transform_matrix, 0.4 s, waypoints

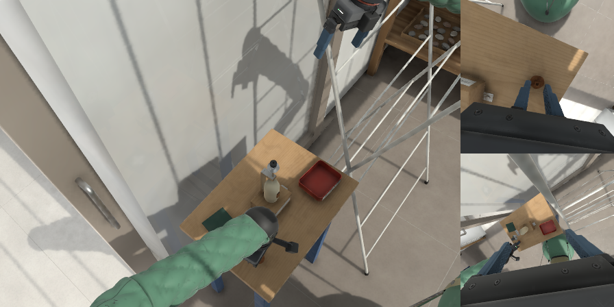R 663 -179 457, 14 22 -97, -14 -96 -24, 110. L 524 190 33, 0 1 -100, -30 95 1, 27. Camera 266 428 1100, 45 -31 -84, -64 -77 -6
right matrix: 0.980 -0.140 0.138 0.663 -0.168 -0.961 0.218 -0.179 0.102 -0.237 -0.966 0.457; gripper: 0.110
left matrix: -0.954 -0.301 0.000 0.524 -0.301 0.954 0.006 0.190 -0.002 0.005 -1.000 0.033; gripper: 0.027

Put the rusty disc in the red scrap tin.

right matrix: 0.980 -0.139 0.139 0.662 -0.168 -0.962 0.217 -0.178 0.103 -0.237 -0.966 0.458
left matrix: -0.951 -0.310 -0.001 0.525 -0.310 0.951 -0.008 0.191 0.003 -0.007 -1.000 0.019
